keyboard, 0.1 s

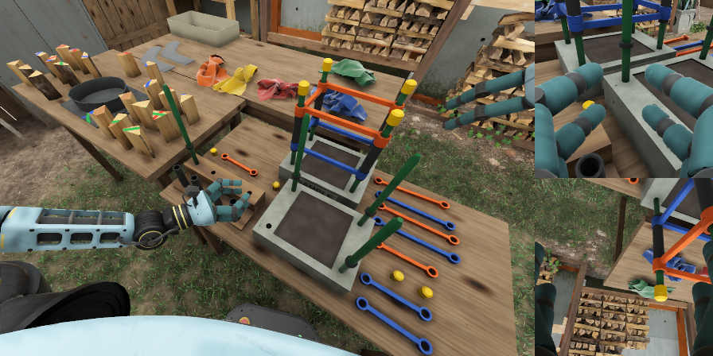R 378 206 283, 17 87 47, -97 7 22, 112, tips 19 -66 131, 19 66 131, -19 66 131, -19 -66 131. L -70 456 292, 87 11 49, 49 0 -87, 29, tips 18 23 131, 19 -23 131, -19 -23 131, -19 23 131. Base. Camera 631, 0 80 61, 100 0 0

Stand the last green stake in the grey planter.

L> a18 w14 q3
